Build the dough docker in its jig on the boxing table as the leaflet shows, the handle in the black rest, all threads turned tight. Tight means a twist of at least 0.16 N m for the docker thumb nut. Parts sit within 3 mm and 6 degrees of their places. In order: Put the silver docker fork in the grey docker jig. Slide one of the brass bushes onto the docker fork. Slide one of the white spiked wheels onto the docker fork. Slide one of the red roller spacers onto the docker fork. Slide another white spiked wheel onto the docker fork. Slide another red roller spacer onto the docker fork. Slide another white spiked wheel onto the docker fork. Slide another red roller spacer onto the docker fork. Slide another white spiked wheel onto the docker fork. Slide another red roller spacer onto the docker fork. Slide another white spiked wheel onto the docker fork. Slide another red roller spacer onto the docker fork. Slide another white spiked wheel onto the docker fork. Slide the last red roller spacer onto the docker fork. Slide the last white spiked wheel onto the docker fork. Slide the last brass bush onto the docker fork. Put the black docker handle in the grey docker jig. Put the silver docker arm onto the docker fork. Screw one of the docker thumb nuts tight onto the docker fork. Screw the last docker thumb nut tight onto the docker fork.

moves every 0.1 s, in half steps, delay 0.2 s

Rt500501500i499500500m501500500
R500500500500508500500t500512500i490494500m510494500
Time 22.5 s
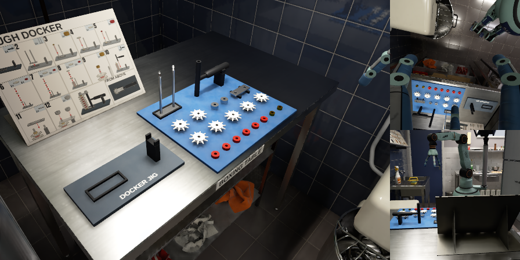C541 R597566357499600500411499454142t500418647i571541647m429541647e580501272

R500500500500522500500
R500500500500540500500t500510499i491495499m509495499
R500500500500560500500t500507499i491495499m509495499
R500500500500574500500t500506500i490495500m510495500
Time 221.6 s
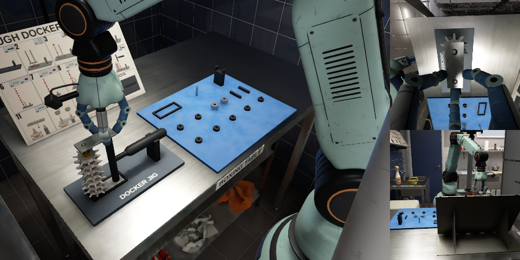C541 R455606369498600496476503597031t500476646i521511646m481511646e532507347

hold
hold
hold
R500500500499500502500
hold
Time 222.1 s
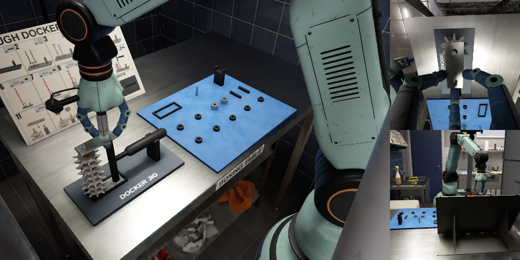C541 R455608369498600497476503597031t500476646i521511646m481511646e531507347

hold
R500502500
R500504500
R500504500
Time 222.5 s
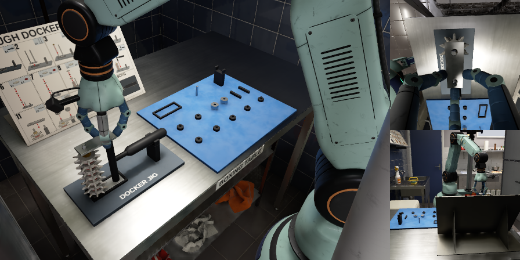C541 R455608369497600496476503597031t500476646i521511646m481511646e531507347

R500504500
R500506500
hold
hold
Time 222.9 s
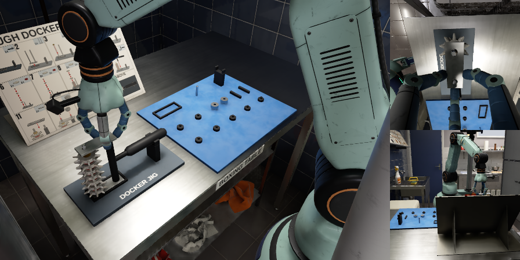C541 R455609369497600496476503597031t500476646i521511646m481511646e531508347

R500498500
R500496500
R500494500
R500494500
hold
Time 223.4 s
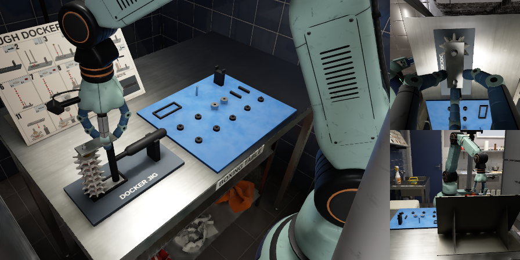C541 R455609369497600496476503597031t500476646i521511646m480511646e531508347

hold
hold
R501500498501498503500
hold
hold
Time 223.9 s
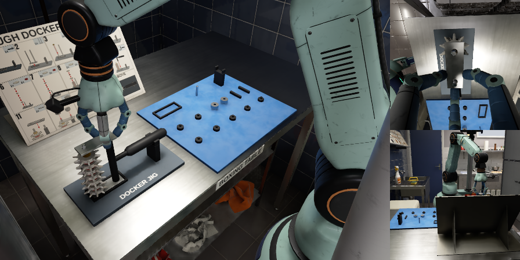C541 R455608369497600496476503597031t500476646i521511646m480511646e531507347

hold
R500502500
R500504500
R500506500
R500506500
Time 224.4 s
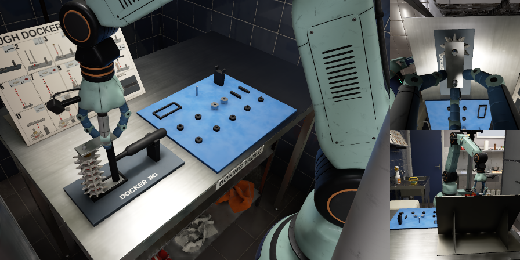C541 R455608369496600496475503597031t500476646i521511646m480511646e532507347

hold
hold
R500500500
R500496500
R499494502
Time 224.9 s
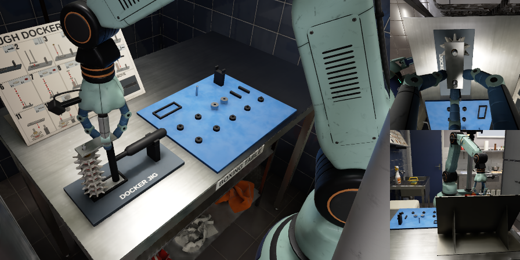C541 R455609369496600496475502597031t500476646i521511646m480511646e532507347

R501492503
hold
R500500500
hold
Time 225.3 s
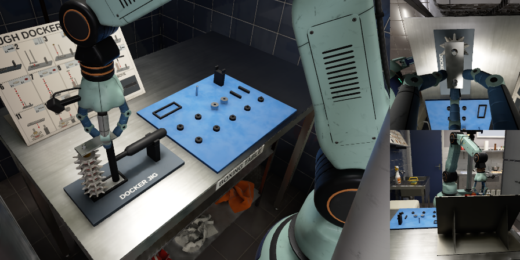C541 R455608369496600496475503597031t500476646i521511646m480511646e532507347

R500504500
hold
hold
hold
